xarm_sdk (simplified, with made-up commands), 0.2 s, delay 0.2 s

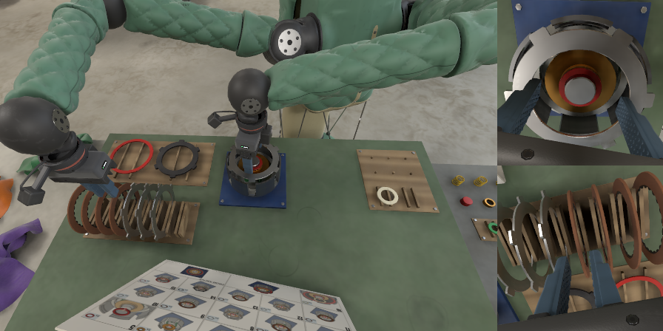R 502 -806 165, 0 0 -100, -31 -95 0, 22. L 458 -456 112, 0 0 -100, -87 50 0, 80. Camera 838 -536 629, -56 10 -82, 24 97 -5
right.set_servo_cartesian([502.3, -805.5, 165.3, -179.9, 0.3, -17.9])
right.set_gripper_position(167)
left.set_servo_cartesian([458.4, -456.4, 112.4, 179.9, -0.1, -120.0])
left.set_gripper_position(619)

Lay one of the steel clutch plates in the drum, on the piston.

right.set_servo_cartesian([501.6, -804.9, 155.9, -179.9, 0.3, -18.0])
left.set_servo_cartesian([457.4, -457.7, 112.0, 179.9, -0.2, -120.0])
left.set_gripper_position(633)
